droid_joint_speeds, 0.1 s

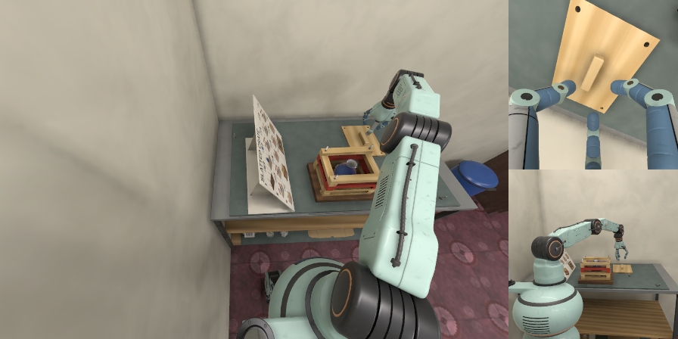R joints 30 70 31 1 66 -113, 645 -383 119, 13 -11 -99, 13 99 -9, 52, tips 0 -34 147, 29 17 146, -30 17 147. Torso joints 319. Base. Camera 38 206 737, 54 -3 -84, -5 -100 0

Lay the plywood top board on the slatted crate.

[0.02, 0.23, -0.05, 0.09, -0.25, -0.37, 0.63, 0.000, 0.000, 0.000, 0.000, 0.000, 0.000, 0.000, 0.000, 0.000, 0.000, 0.000, 0.000, 0.00]
